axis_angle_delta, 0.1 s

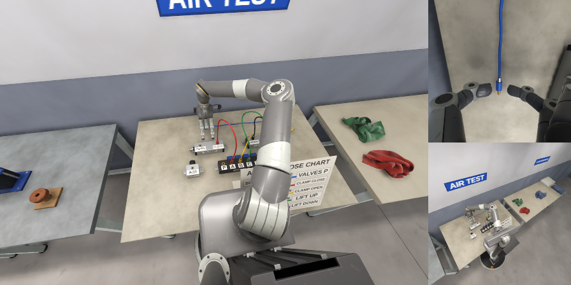R 678 92 45, 0 0 -100, -100 1 0, 28, tips 0 -27 158, 30 125 157, 0 25 160, -30 119 162. Base. Camera 9 145 849, 54 -9 -84, -16 -99 0

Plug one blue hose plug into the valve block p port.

position: -0.1 -0.1 -0.8; gripper: 2.8; thumb: 0.0 0.0 0.0; index: 0.0 0.0 0.0; middle: 0.0 0.0 0.0; ring: 0.0 0.6 -0.6
base: 0.0 0.0 0.0
